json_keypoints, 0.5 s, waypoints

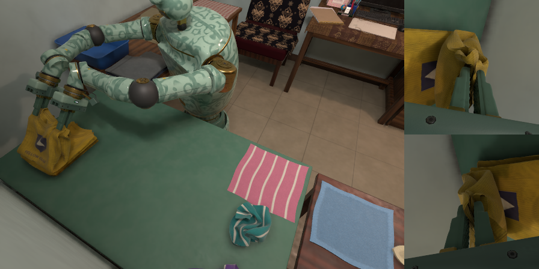R 759 -89 923, 67 33 -67, -60 -29 -74, 9. L 703 40 925, 67 33 -67, 60 30 75, 7. Base. Camera 616 765 1541, -40 -50 -77, -81 58 3
{"right": {"points": [679.4, -128.7, 1003.2, 767.9, -84.7, 933.7, 750.9, -93.1, 912.5]}, "left": {"points": [623.3, 0.2, 1005.4, 711.6, 43.8, 935.5, 695.3, 35.7, 915.2]}, "base": [0.0, 0.0, 0.000]}

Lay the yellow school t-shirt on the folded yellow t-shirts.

{"right": {"points": [675.3, -131.3, 970.2, 735.6, -101.1, 870.1, 716.1, -110.8, 858.5]}, "left": {"points": [619.6, -2.2, 972.1, 679.7, 27.7, 871.9, 660.2, 18.1, 860.4]}}
